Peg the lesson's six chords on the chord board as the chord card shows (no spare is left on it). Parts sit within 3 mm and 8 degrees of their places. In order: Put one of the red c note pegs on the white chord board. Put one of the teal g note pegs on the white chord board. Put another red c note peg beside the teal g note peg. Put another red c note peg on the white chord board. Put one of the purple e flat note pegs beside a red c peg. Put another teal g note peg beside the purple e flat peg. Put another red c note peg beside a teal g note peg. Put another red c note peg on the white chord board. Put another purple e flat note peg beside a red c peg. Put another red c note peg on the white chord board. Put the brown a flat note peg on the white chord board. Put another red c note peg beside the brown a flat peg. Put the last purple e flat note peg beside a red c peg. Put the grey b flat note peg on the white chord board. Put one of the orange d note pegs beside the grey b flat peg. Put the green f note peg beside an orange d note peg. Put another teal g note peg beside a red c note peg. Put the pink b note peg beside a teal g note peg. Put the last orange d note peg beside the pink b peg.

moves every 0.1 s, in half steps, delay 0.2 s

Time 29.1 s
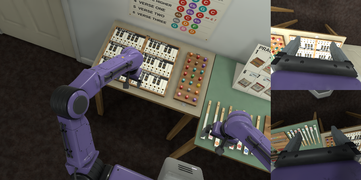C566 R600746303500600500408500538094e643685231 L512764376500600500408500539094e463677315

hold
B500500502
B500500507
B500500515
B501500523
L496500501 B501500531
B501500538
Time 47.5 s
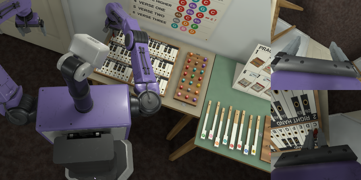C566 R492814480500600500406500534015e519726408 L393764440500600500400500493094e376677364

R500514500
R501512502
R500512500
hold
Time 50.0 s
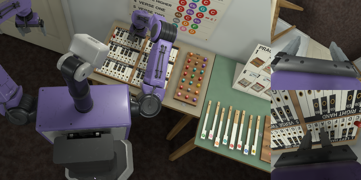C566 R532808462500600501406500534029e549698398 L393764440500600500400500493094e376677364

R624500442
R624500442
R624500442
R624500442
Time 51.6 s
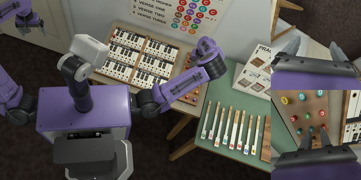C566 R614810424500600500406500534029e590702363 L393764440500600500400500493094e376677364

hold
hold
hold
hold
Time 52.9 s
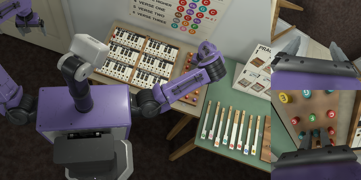C566 R615817424500600500406500534029e592707365 L393764440500600500400500493094e376677364

R500500500500500500479
hold
hold
hold
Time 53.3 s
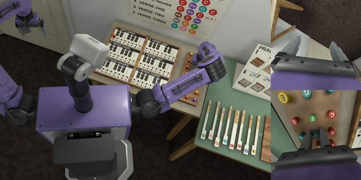C566 R615818424500600500406500534015e592707365 L393764440500600500400500493094e376677364

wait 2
R500484500
R497464499
R485438507
R466426514
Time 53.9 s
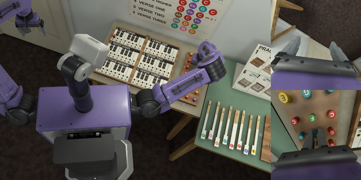C566 R615815424500600500406500534015e592706364 L393764440500600500400500493094e376677364

R433438533
R403460545e463462528
R382484557
R375496561
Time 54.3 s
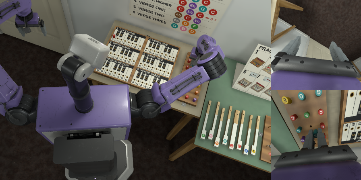C566 R606805428501600500406501534015e587697366 L393764440500600500400500493094e376677364

R372500560
R371500561
R371500561e443494560
R371500561
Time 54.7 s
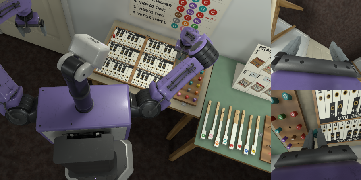C566 R584804439501600499406501534015e577694376 L393764440500600500400500493094e376677364

R373500562
R373500562
R373498562
R371498561
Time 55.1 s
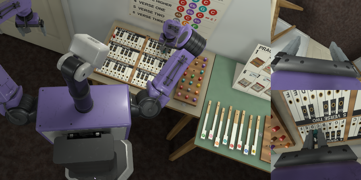C566 R562804449501600499406501534015e566694387 L393764440500600500400500493094e376677364

R373498562e427520549
R373500562e428526546
R375500561
R377502560
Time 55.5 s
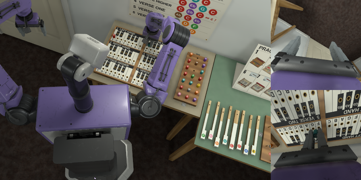C566 R537804461501600499406501534015e552697396 L393764440500600500400500493094e376677364

R388516555
R404530547
R437542531
R470542517
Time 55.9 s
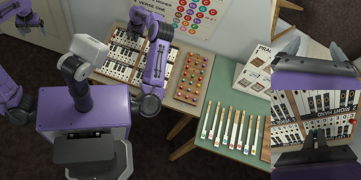C566 R518808470501600499406501534015e539705403 L393764440500600500400500493094e376677364

R494530506
hold
hold
hold
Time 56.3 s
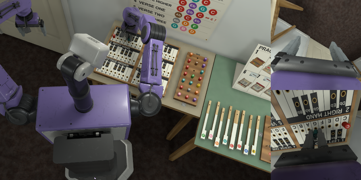C566 R516812472500600500406500534015e535710405 L393764440500600500400500493094e376677364

hold
R500502500
R500506500
R500510500
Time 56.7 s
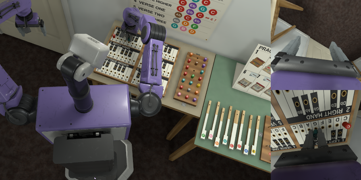C566 R516812472500600500406500534015e535710405 L393764440500600500400500493094e376677364

R500512500
R500512500
R500512500
R502512499
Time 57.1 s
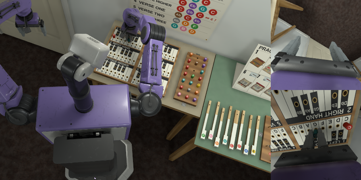C566 R516814472500600500406500534015e535711406 L393764440500600500400500493094e376677364

R502514499
R500512500
R500512500
R500510500
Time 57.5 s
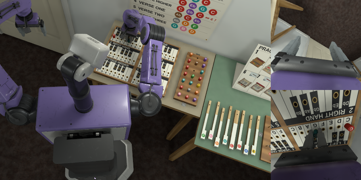C566 R516817471500600500406500534015e535712406 L393764440500600500400500493094e376677364

hold
hold
hold
R500500500500502500514
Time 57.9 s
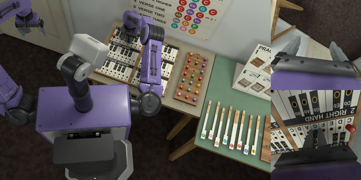C566 R516818471500600500406500534015e535713406 L393764440500600500400500493094e376677364

hold
hold
hold
R500498500
R500486500
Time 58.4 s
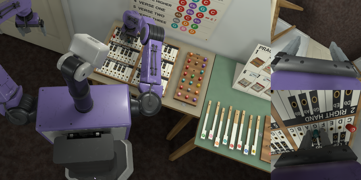C566 R516818471500600500406500535029e535713406 L393764440500600500400500493094e376677364

R503470498
R519452493
R542444485
R577456472e561452473
R604476462
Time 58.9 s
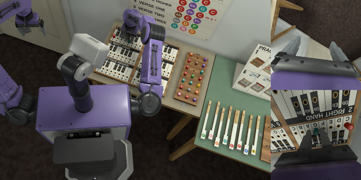C566 R517812471500600500406500535029e537708404 L393764440500600500400500493094e376677364

R622494457
R627498457
R627500454
R626498453
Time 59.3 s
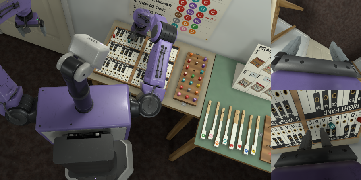C566 R535808465500600500406500535029e550701399 L393764440500600500400500493094e376677364

R626500453
R627500454e578496455
R628500456
R627500454
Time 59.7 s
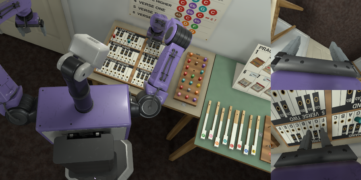C566 R557808457500600500406500535029e563699392 L393764440500600500400500493094e376677364

R627500454
R627500454
R627500454
R626500455e558522449
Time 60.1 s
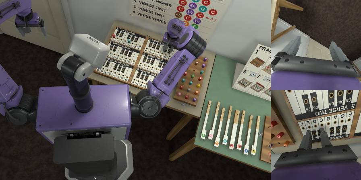C566 R579808449500600500406500535029e575700383 L393764440500600500400500493094e376677364

R618502458
R604508462
R575516473
R546520483
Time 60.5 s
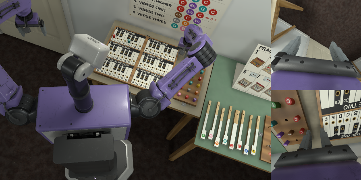C566 R602808441500600500406500535029e584704375 L393764440500600500400500493094e376677364

R519516493
R506510498
hold
hold
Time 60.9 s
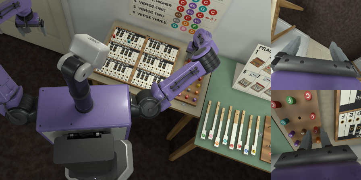C566 R608811439500600500406500535029e586707374 L393764440500600500400500493094e376677364

hold
R498508501
R498518501
R498528501
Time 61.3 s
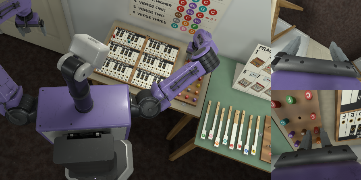C566 R608812439500600500406500535029e586707375 L393764440500600500400500493094e376677364

R500530500
R500524500
R500516500
R500508500
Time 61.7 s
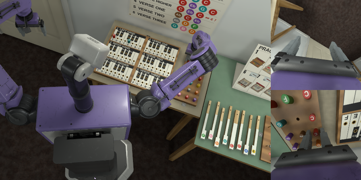C566 R608817439500600500406500535029e586710376 L393764440500600500400500493094e376677364

hold
hold
R500500500500500500479
hold
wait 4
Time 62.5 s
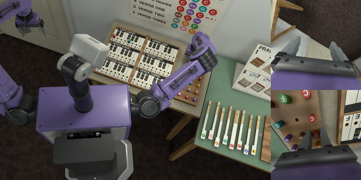C566 R608817439500600500406500535029e586711377 L393764440500600500400500493094e376677364

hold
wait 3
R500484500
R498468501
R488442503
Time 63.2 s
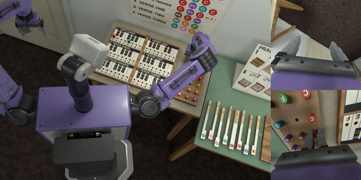C566 R608817439500600500406500535015e586710377 L393764440500600500400500493094e376677364

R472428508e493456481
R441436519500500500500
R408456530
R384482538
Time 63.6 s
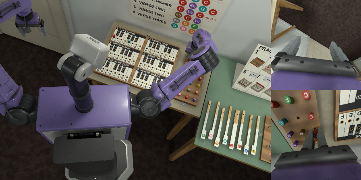C566 R605808440500600500406500535015e585703374 L393764440500600500400500493094e376677364

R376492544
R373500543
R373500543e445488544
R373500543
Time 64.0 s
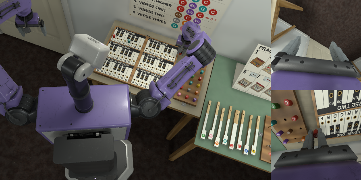C566 R584804448501600500406501535016e576698381 L393764440500600500400500493094e376677364

R373500543
R373500543
R373500543
R374500545
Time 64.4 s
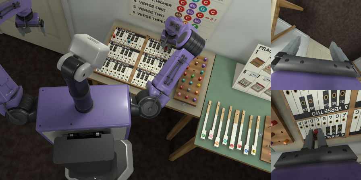C566 R565804454501600500406501535015e565697389 L393764440500600500400500493094e376677364

R378502543
R391518537e441524538
R410532529
R444542519
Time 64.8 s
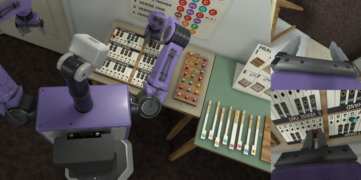C566 R543804461501600500406501535015e552699397 L393764440500600500400500493094e376677364

R473542510
R493528504
R500514500
hold
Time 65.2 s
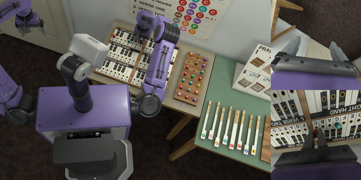C566 R533811465500600500406500535015e547704401 L393764440500600500400500493094e376677364

hold
hold
R500504500
R500508500
R500512500
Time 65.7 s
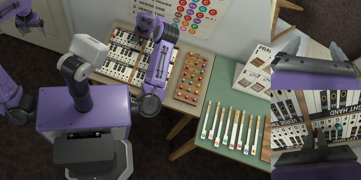C566 R533812465500600500406500535015e547704401 L393764440500600500400500493094e376677364

R500512500
R502512499
R502512499
R500512500
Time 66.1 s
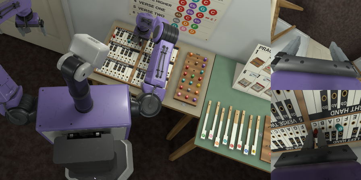C566 R533814465500600500406500535015e547706402 L393764440500600500400500493094e376677364

R500512500
R500514500
R500512500
hold
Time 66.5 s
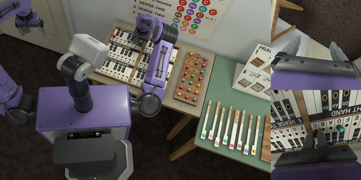C566 R533816465500600500406500535015e547707402 L393764440500600500400500493094e376677364

R500504500
hold
hold
R499500498500498500514
hold
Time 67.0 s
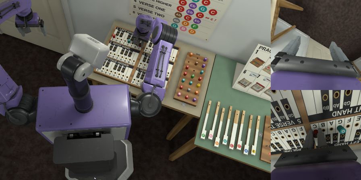C566 R533817465500600500406500535015e547708403 L393764440500600500400500493094e376677364

hold
R500500500
R500492500
R500476500
R513458494
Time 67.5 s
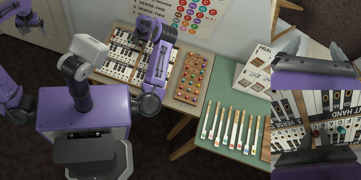C566 R533818465500600500406500534029e547708403 L393764440500600500400500493094e376677364

R534446483
R566450465
R594468450
R615488438
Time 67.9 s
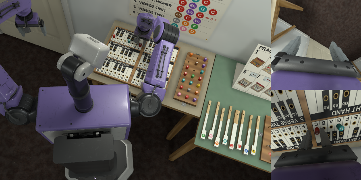C566 R536811463500600500406500534029e550701399 L393764440500600500400500493094e376677364

R624498435e583480447
R626500434e585488443
R626500434
R626500434
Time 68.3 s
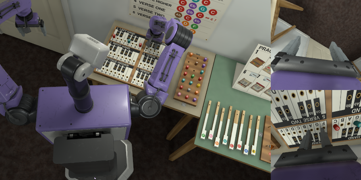C566 R556808453500600501406500534029e564696390 L393764440500600500400500493094e376677364

R626500434
R626500434
R626502434
R621502437e559514436
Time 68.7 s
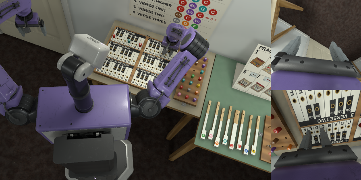C566 R580808440500600501406500534029e576696379 L393764440500600500400500493094e376677364

R613504440
R592510451
R564520466
R534522483
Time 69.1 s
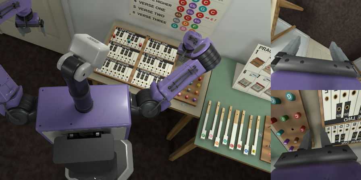C566 R598808431499600500406499534029e586698368 L393764440500600500400500493094e376677364

hold
hold
hold
R502498499
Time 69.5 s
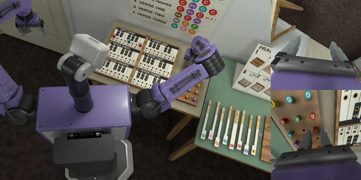C566 R604811428500600500406500534029e587700367 L393764440500600500400500493094e376677364

hold
R500504500
R500514500
R500524500
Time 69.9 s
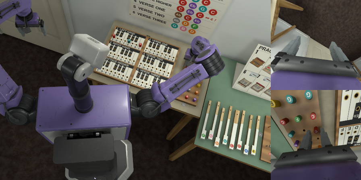C566 R604811428500600500406500534029e587700367 L393764440500600500400500493094e376677364

R500530500
R500528500
R500520500
R500512500
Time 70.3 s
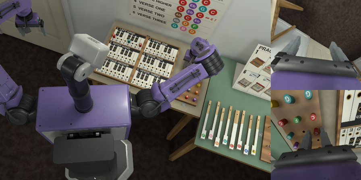C566 R604816428500600500406500534029e588703369 L393764440500600500400500493094e376677364

hold
hold
hold
R500498500500500500479
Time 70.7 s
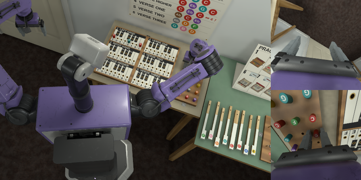C566 R604818428500600500406500534029e588704370 L393764440500600500400500493094e376677364

hold
hold
hold
hold
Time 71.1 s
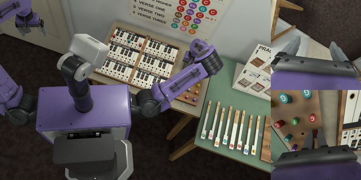C566 R604817428500600500406500534015e588704370 L393764440500600500400500493094e376677364

hold
R500486500
R497470499
R489444502e493466478
R473428503
R439434513
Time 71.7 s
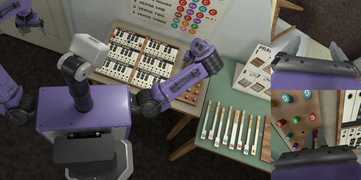C566 R604813428500600500406500534015e587701368 L393764440500600500400500493094e376677364

R406456517
R380480524
R371494525e451470538
R370498526
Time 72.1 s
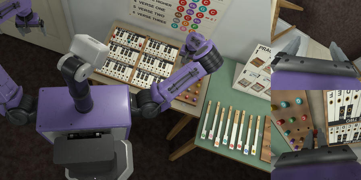C566 R590804430501600500406501534015e581692369 L393764440500600500400500493094e376677364

R370500526
R371500525
R370500526
R368500527
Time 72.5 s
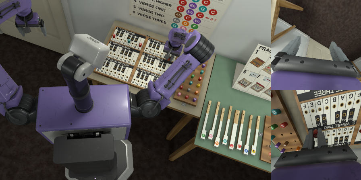C566 R568804435501600500406501534015e571688377 L393764440500600500400500493094e376677364

R368498527e432494541
R370500526e432498539
R370498526e431500537
R370500526
